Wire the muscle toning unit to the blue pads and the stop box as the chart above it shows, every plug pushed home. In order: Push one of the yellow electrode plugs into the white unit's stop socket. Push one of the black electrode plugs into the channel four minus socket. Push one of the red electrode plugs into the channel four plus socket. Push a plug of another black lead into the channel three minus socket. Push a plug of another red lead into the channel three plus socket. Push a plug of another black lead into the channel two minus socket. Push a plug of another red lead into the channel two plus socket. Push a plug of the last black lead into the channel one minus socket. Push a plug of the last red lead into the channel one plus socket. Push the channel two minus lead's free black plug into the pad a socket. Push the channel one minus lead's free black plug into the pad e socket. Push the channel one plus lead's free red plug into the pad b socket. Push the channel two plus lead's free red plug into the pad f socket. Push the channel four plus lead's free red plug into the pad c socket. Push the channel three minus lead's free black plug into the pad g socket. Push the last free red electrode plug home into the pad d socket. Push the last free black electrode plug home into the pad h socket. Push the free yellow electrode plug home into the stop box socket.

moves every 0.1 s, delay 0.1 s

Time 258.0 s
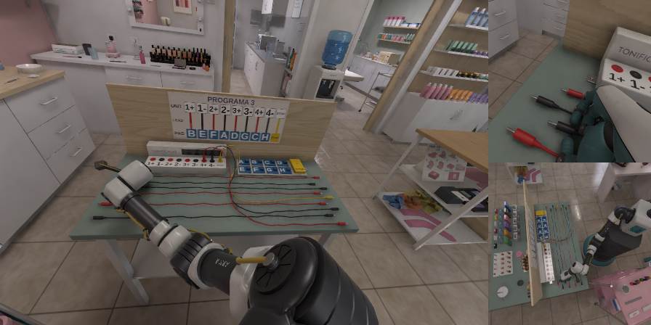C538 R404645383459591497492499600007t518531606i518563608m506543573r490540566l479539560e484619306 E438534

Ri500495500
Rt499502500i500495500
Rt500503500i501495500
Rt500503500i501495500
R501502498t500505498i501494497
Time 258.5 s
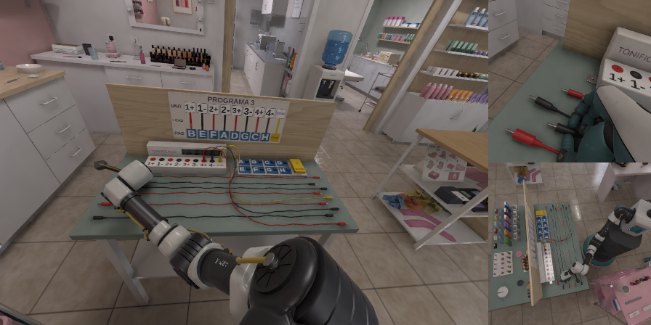C538 R404644383459591497492499600002t518534606i519558608m506543574r490540566l479539560e484619306 E438534

Rt501517490i503483489m500500498r500500497l500500498
Rt503527481i506475480m501500497l501500497
R501499498t504528479i506474478m501500497r500500497
R501488499t504528479m500500497r500500497l501501497
R501476500502498498500m500500497
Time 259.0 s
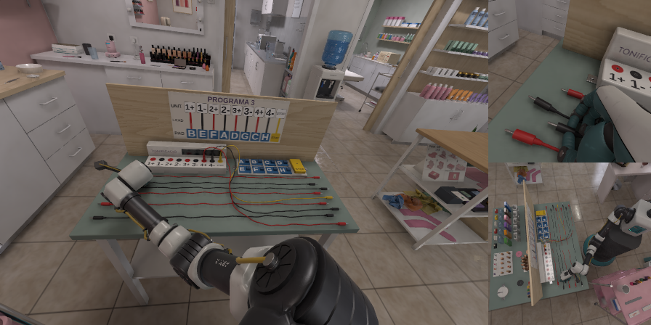C538 R405644383459591497492500600000t518537605i519556607m507543570r490540563l479539557e484619306 E438534

R502464505508493491500t503526481i506474480m500500497r500500497l500500498
R502462509513488483500t502522485i505477484m500500497r500500497l500500498
R502463512516486479500t502518488i504480487m500500497l500500498
R504466512517485477500t501514491i503484490m500500497r499501497l500501498
R508469513517485477500t501513492i503485491m500500497l500501498
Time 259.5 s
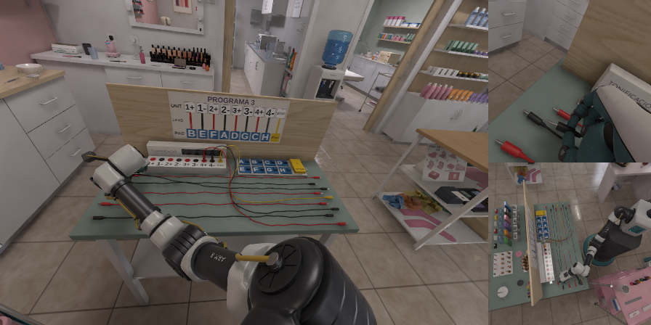C538 R406629388481598509474486596000t518537606i519556608m507543565r491540559l479540553e477612309 E438534

R514472515517485477500m500501498r500501498l500501498
R525478518517485477500
R536483520517485477500
R546489523517485477500m500501499r499502499
R552492525517485478500
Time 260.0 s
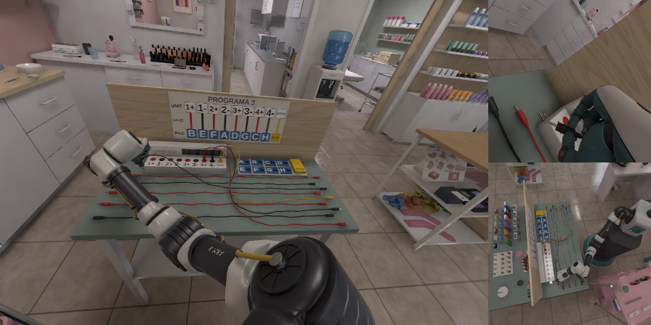C538 R419618398514592537443477579000t518536606i519556608m507544563r490542556l478541551e482612313 E438534

R556493526517485477500
R556493526517485477500
R556494526517485477500
R554497526516485478500
R547508529515487479500
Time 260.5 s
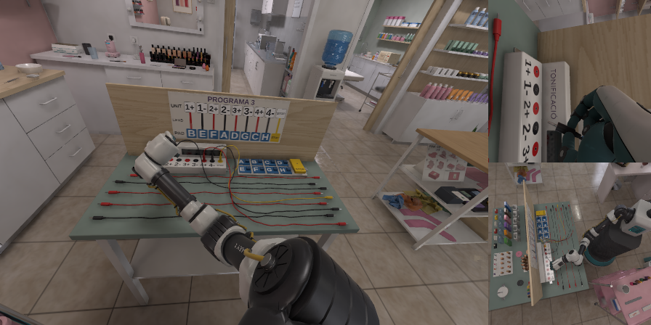C538 R448614413533566567417486554000t518536606i519556608m507545562r490543556l478541551e510617322 E438534

R537519530514488481500
R523523525510491486500
R512519517506495492500
R504510508503498497500
hold
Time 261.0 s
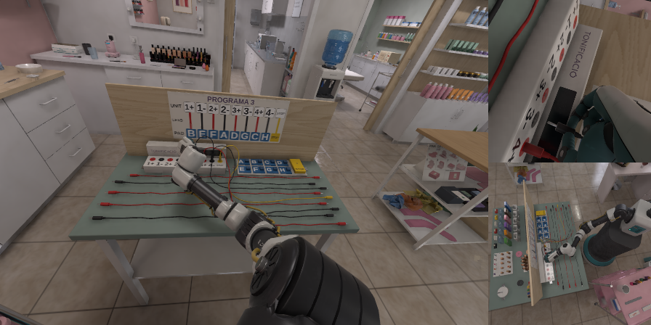C538 R461623426535545582408500539000t518536606i519556608m507545562r490543556l478541551e522617324 E438534

hold
hold
hold
hold
hold
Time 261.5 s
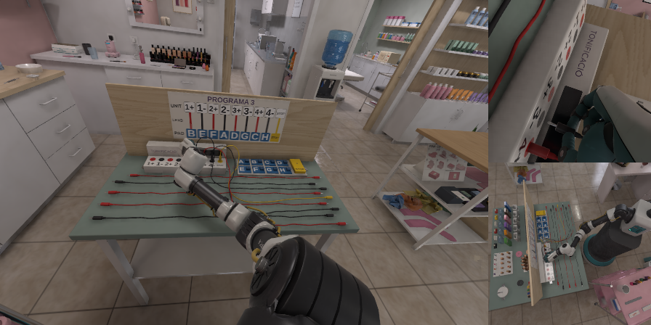C538 R461623426535544583408500539000t518536606i519556608m507545562r490543556l478541551e522617324 E438534

hold
R500501499
R500504499
R500505499
R501503499
R501502498
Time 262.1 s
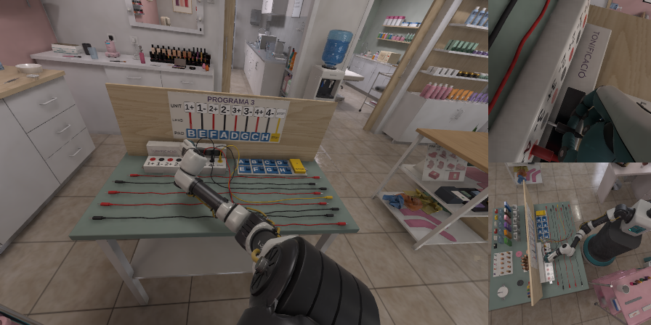C538 R461625426535544583408500539000t518536606i519556608m507545562r490543556l478541551e522617323 E438534

hold
R500501497
R500501496t502514492
R500501495
R500500494
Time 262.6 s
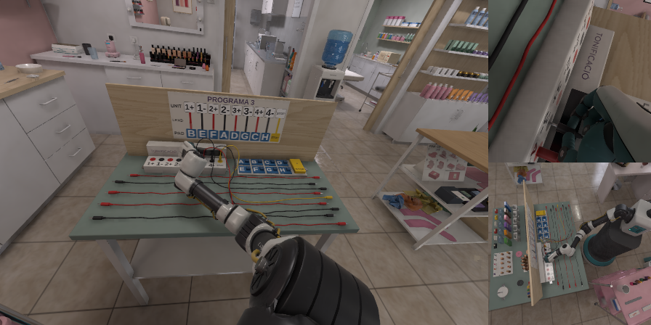C538 R461626425535544583408500539000t518536606i519556608m507545562r490543556l478541551e522618322 E438534

Rt502516491i503484490
R500499497t502519488i504481487
Rt503521485i505479484
Rt503524483i505476481
Rt504526480i506475478
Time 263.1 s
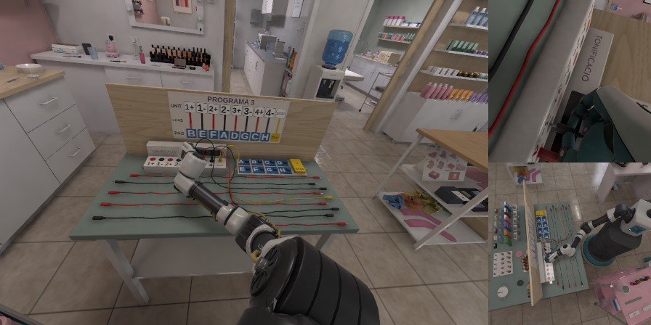C538 R461627424535544583408500539000t518536606i518556609m507545562r490543556l478541551e523618322 E438534

Rt505528478i507473476
R501500498
R501502498
R501505498501500501500
R501506498501500502500
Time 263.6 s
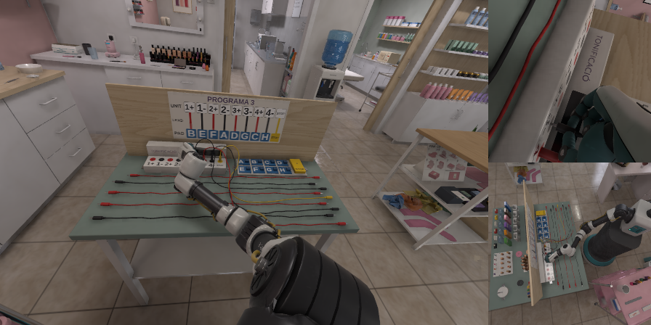C538 R461627424535544583408500539000t518537606i518557609m507545562r490543556l478541551e523619322 E438534

R501506498
R501508498500500502500
R501510498
R501510499500500501500
R501510498500500501500
